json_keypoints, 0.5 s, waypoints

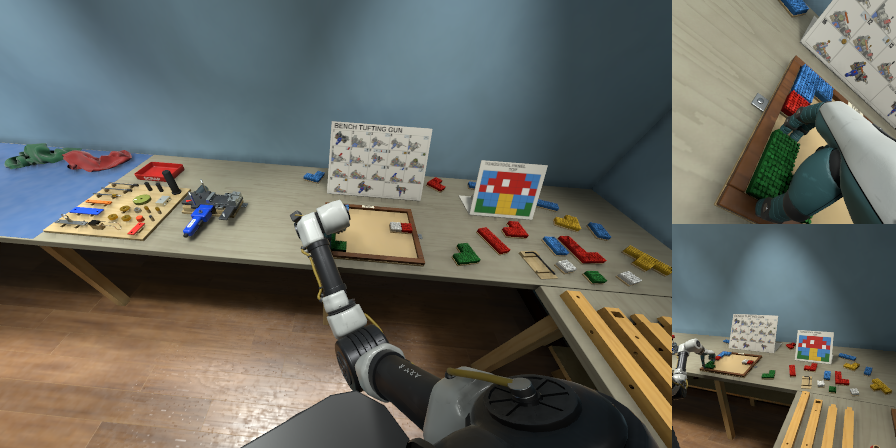R 592 -271 34, 0 0 -100, 87 -50 0, 75, tips 15 1 125, 23 91 125, 6 91 125, -11 42 56, -22 42 51. Base. Head -26 38. Camera 124 -40 600, 64 -34 -69, -43 -90 5
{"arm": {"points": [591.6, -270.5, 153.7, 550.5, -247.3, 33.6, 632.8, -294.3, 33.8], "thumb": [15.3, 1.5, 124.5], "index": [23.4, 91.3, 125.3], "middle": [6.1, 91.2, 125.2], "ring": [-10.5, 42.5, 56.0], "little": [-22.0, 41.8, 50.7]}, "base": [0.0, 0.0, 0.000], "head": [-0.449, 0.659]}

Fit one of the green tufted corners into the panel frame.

{"arm": {"points": [592.0, -270.7, 152.4, 546.1, -244.7, 32.3, 638.0, -297.3, 32.5], "thumb": [15.3, -3.3, 124.4], "index": [23.4, 96.7, 125.3], "middle": [6.3, 96.8, 125.2], "ring": [-10.7, 42.7, 55.8], "little": [-21.6, 41.8, 50.6]}, "base": [0.0, -0.2, 0.000]}
